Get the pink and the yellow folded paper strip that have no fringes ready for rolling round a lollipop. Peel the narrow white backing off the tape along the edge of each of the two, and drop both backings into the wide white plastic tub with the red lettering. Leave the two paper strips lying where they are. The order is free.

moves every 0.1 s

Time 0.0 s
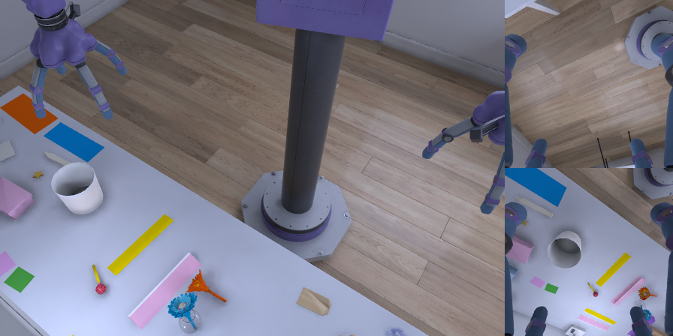C552 R398666442500600500568500427195t500390679i609500679m500609679r391500679 L619666383500600500404500526195t500610679i610500679m500390679r390500679

hold
Ri503500499r497500499
Ri513500494r487500494
Ri523500489r477500489
Ri526500486r474500486
Ri522500486r478500486
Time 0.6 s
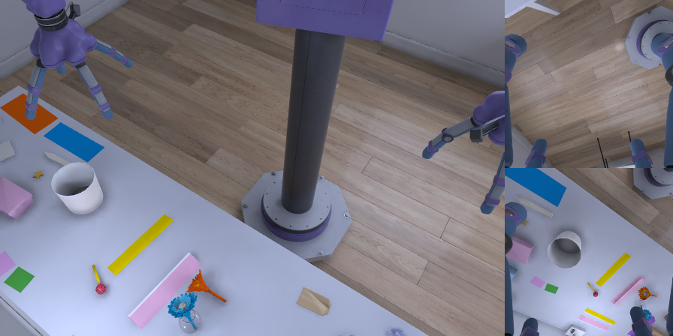C552 R398666442500600500568500427195t500390679i635500667m500609679r365500667 L619666383500600500404500526195t500610679i610500679m500390679r390500679

Ri515500489r485500489
hold
Ri504500496r496500496
Rt500501500m500499500
R500505496499499498500t500512500m500488500
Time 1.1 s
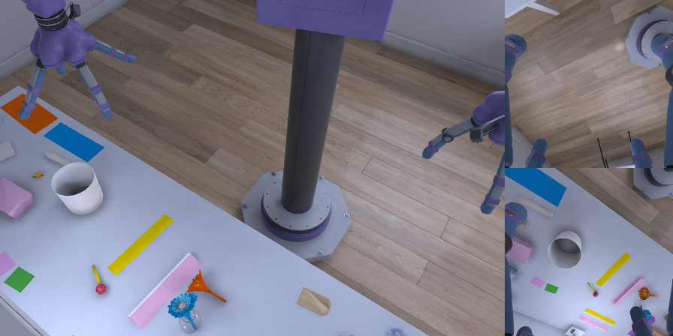C552 R398666442500600500568500427195t500391679i642500661m500608679r358500661 L619666383500600500404500526195t500610679i610500679m500390679r390500679

R500514491497498494500
R501522485494497489500t500510500m500489500
R502526480491498486500t500506499m500490499
R503527477489501485500t500505500m500489500
R504525476488503485500t500506500m500489500
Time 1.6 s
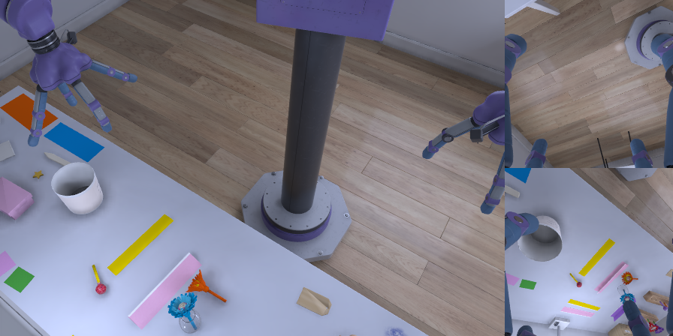C552 R400679432523596486567474430162t500407679i641500662m500589679r359500662 L619666383500600500404500526195t500610679i610500679m500390679r390500679

R505522475488504486500t500507500m500488500
R506520474487505486500t500508500m500489500
R509518474487506486500t500508500m500489500
R511517476487506487500t500508500m500488500
R514515476486506488500t500508500m500488500
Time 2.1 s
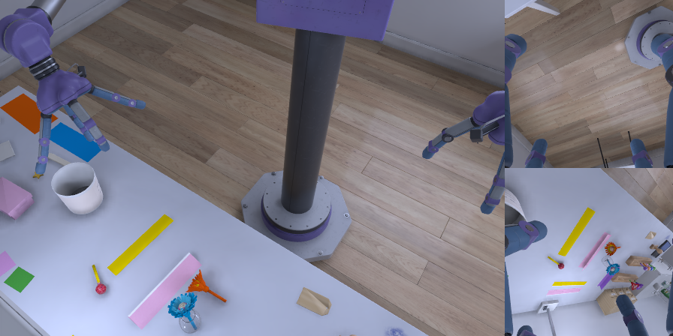C552 R405688419543582463551444435132t500419679i641500662m500571679r359500662 L619666383500600500404500526195t500610679i610500679m500390679r390500679

R515513477486506488500t500508500m500488500
R515511478485507489500t500508500m500488500
R514511479484508491500t500508500m500488500
R511512482484509493500t500511500m500488500
R508515484485511495500t500512500m500488500
